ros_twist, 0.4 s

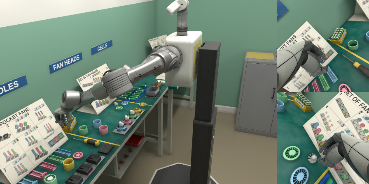R 608 -130 70, -1 0 -100, 86 50 -1, 17, tips 16 34 134, 26 67 135, 7 67 135, -11 44 72. L 572 502 169, 0 0 -100, -97 26 0, 22, tips 15 -32 134, 26 -69 135, 7 -70 135, -11 -44 71. Base. Camera -268 1404 863, 37 -84 -40, -92 -39 -4

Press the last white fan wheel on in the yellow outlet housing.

right_twist: {linear: {x: -0.006, y: 0.009, z: -0.027}, angular: {x: 0.01, y: -0.01, z: -0.01}}
right_gripper: {position: 0.017}
right_thumb: {thumb_x: 0.000, thumb_y: 0.000, thumb_z: 0.000}
right_index: {index_x: 0.000, index_y: 0.000, index_z: 0.000}
right_middle: {middle_x: 0.000, middle_y: 0.000, middle_z: 0.000}
right_ring: {ring_x: 0.000, ring_y: 0.000, ring_z: 0.000}
left_twist: {linear: {x: -0.001, y: 0.000, z: 0.001}, angular: {x: 0.00, y: 0.00, z: 0.00}}
left_gripper: {position: 0.022}
left_thumb: {thumb_x: 0.000, thumb_y: 0.000, thumb_z: 0.000}
left_index: {index_x: 0.000, index_y: 0.000, index_z: 0.000}
left_middle: {middle_x: 0.000, middle_y: 0.000, middle_z: 0.000}
left_ring: {ring_x: 0.000, ring_y: 0.000, ring_z: 0.000}
cmd_vel: {linear: {x: 0.000, y: 0.000}, angular: {z: 0.000}}
